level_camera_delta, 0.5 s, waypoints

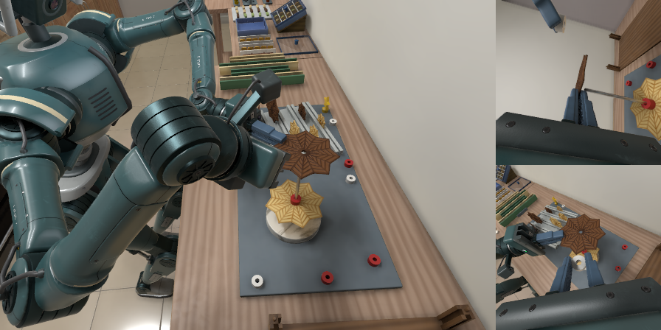R 23 305 298, 43 69 57, 80 0 -60, 23. L 49 370 410, 78 0 -62, 0 100 -1, 4. Base. Camera 635, -3 73 68, 100 4 0

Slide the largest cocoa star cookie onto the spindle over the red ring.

R500500500500500500497 L501508510500500500503 B500500500
